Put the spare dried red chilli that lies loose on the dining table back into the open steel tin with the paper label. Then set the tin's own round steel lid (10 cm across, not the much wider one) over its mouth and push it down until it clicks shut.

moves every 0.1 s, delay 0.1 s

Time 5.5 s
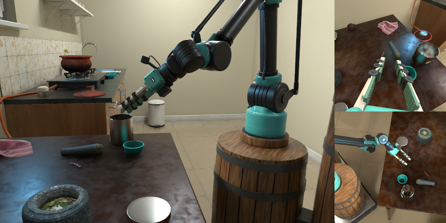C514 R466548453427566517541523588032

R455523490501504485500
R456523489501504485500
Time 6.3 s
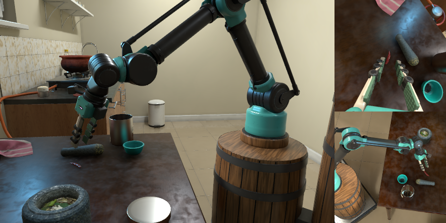C514 R430573445462589524555501583032

R496513501500500499500
hold
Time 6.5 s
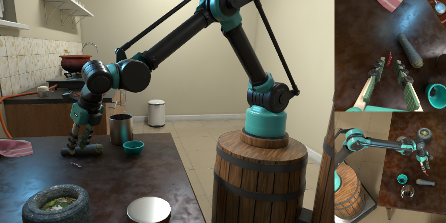C514 R428578445464590525556500583032

R501500500
hold
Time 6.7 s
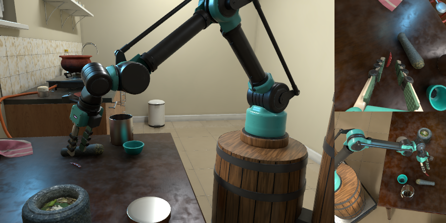C514 R428578445464590525556500583032

R501498500
hold
hold
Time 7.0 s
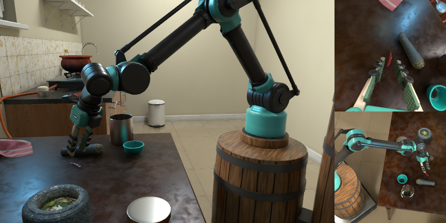C514 R428578445464590524556500583032

R502496500
hold
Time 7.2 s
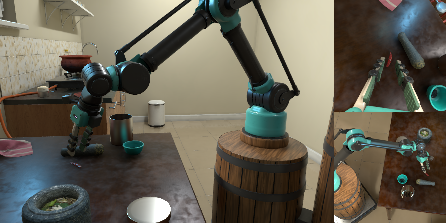C514 R428578445464590524556500583032

hold
hold
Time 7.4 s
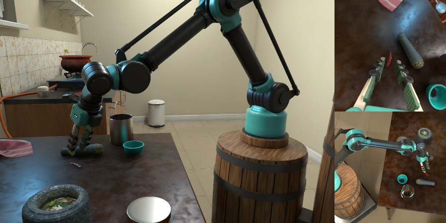C514 R429578445464590524556500583032

R499507502
R497516504
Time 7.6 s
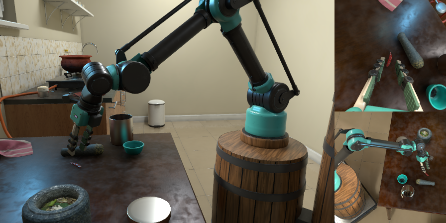C514 R429578445464590524556500583032

R495521504
R496522504
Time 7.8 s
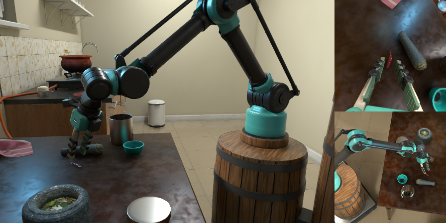C514 R427583446464590524556500583032

R497518503
R498512502
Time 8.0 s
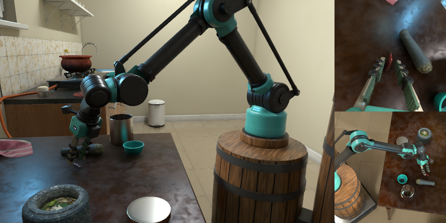C514 R426589447464590525555500583032

R500505501
hold
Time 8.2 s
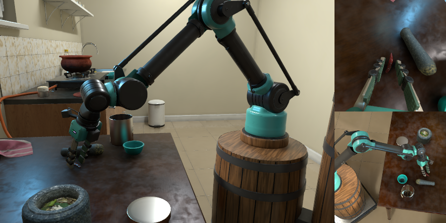C514 R426590447463590524555500583032

hold
R501500500500500499490
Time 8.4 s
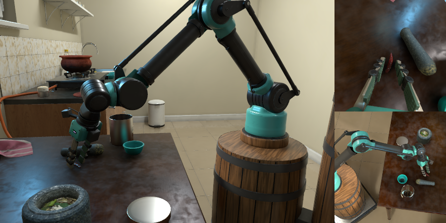C514 R426590447463590524555500583032

R501500500500500499490
R501500500500500500490
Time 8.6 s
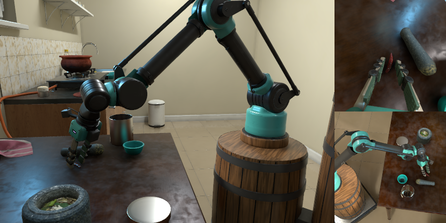C514 R426590447464590524555500583032

hold
hold
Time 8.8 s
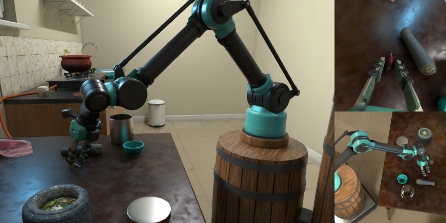C514 R426590447464590524555500583031

R501500501500500500479
hold
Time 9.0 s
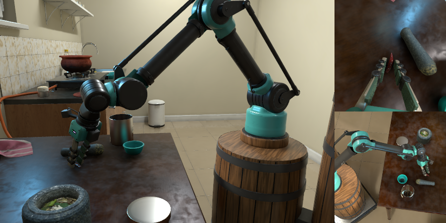C514 R426590447464590524555500583017

hold
hold
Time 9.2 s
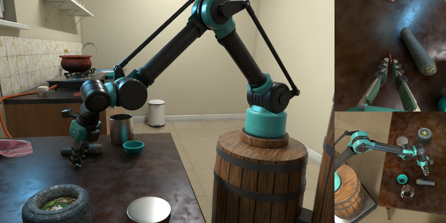C514 R426590447464590524555500583011

hold
R501494501500500500496
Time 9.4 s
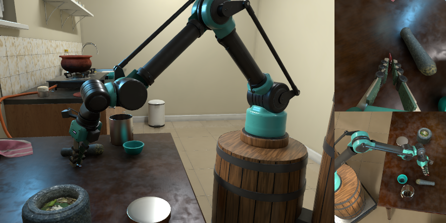C514 R426590447464590524555500583010

R501484501
R503472505500500500504
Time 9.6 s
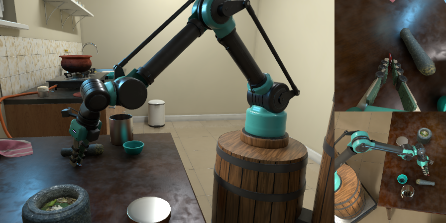C514 R426589447464590524555500583010

R507463513
R510459521499499499500
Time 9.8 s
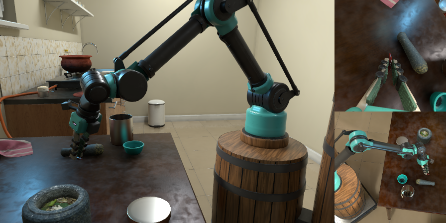C514 R427580450464590524555500583010

R513459527499497498500
R514461531499494497500
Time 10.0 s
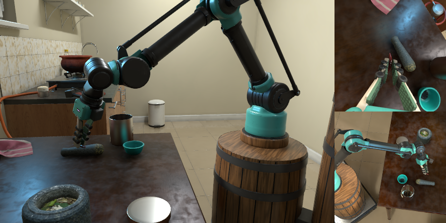C514 R429573454465591523554500584010

R515462531499491495500
R516465534499490494500
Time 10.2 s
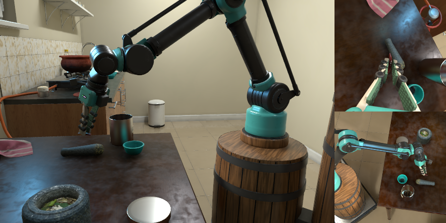C514 R432565461466592520549499587010

R517468536498490495500
R518472538498490495500
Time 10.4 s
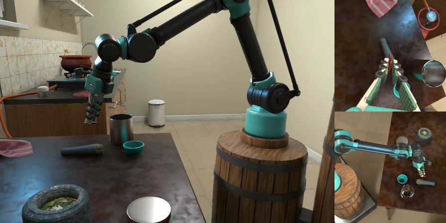C514 R436557468469594516542498591010

R519478541498490495500
R520485543498490495500
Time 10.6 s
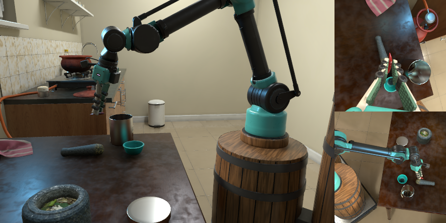C514 R440552477472595512535498594010

R521492544498490495500
R520499542499490495500
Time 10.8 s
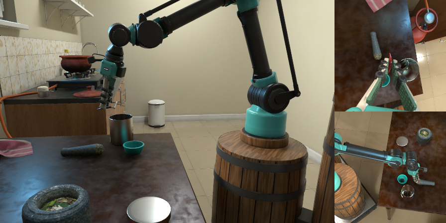C514 R444549487475596508527499596010

R518504537499491496500
R514508529499494497500
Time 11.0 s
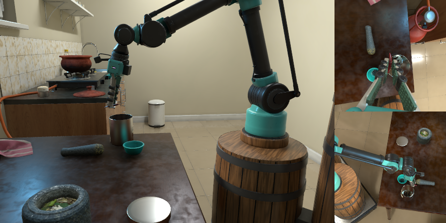C514 R449550498478597504518500598010

R510510520499497498500
R506508511
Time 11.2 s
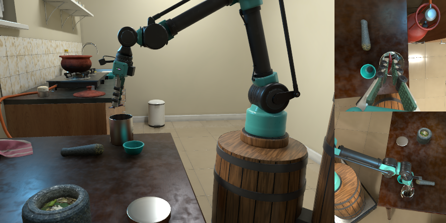C514 R451552502479598503516500599010

R503503505500499499500
hold
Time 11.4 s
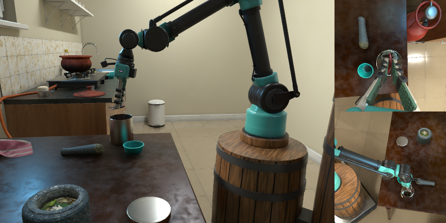C514 R452554503479598503515501599010

hold
hold
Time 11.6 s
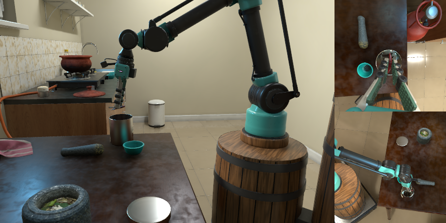C514 R452554504480598502515500599010

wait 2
R501500499
hold
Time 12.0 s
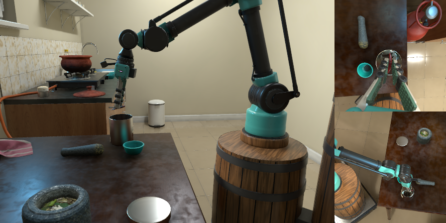C514 R452554504480598502515500599010

hold
hold
R501507500
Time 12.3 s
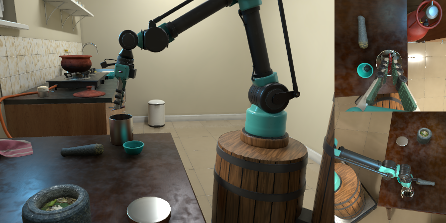C514 R452554503480598502515500599010

R502517500
R502524501
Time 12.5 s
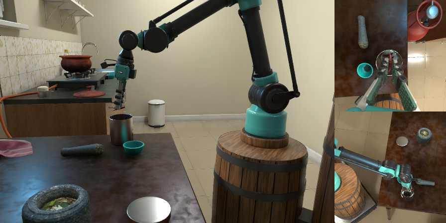C514 R452556503480598502515500599010

R501529501
R500531500
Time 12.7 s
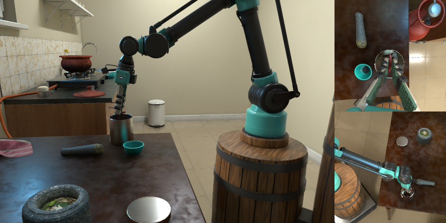C514 R452562503480598502515500599010

R501531500
R501529500
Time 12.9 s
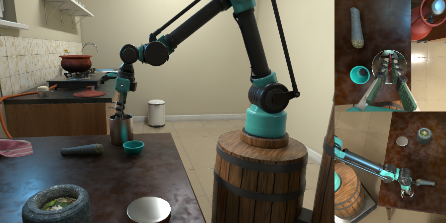C514 R452571503480598502515500599010

R501525500
R501519500
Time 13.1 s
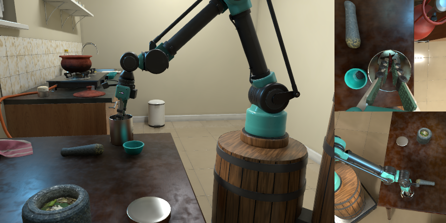C514 R452576503480598502515500599010

R501513500500500500511
R501506500
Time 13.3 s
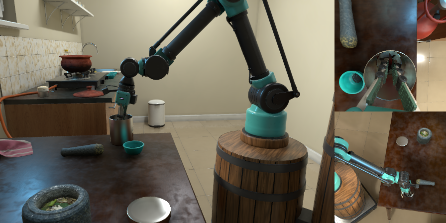C514 R452582503480598502515500599010

hold
hold
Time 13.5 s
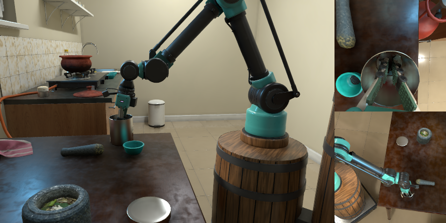C514 R452583503480598503515500599011

hold
hold
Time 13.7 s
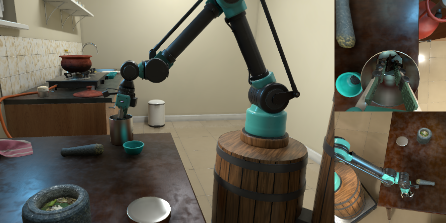C514 R452583503480598503515500599021

hold
hold
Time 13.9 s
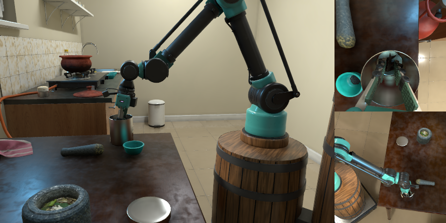C514 R452583503480598503515500599021

R501488501
R501475500
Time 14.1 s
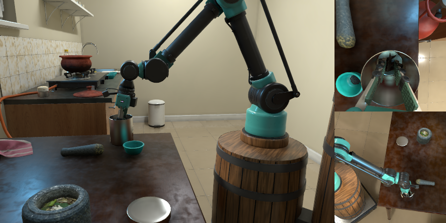C514 R452581503480598503515500599021

R501462500
R501453500
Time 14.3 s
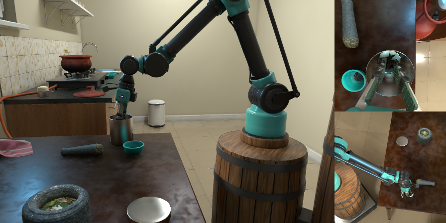C514 R452576503480598502515500599021

R503449497
R505451491500499501509
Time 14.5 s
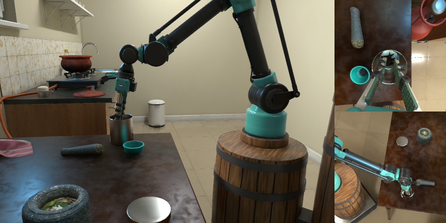C514 R452565503480598502515500599021

R510463476500496502500
R515479462499493502519
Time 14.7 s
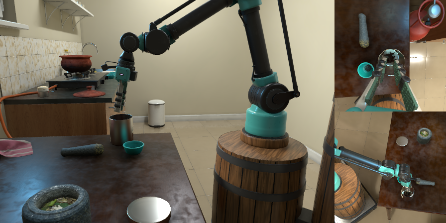C514 R453555500480598502513500599021

R517493454499492502500
R518502451499492502528
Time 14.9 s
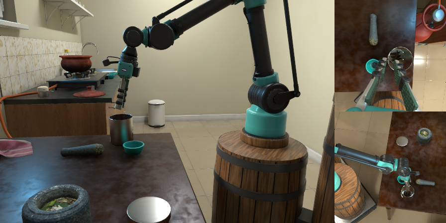C514 R457552491478598501507501600023

R519505450498491502500
R520506451498491502521
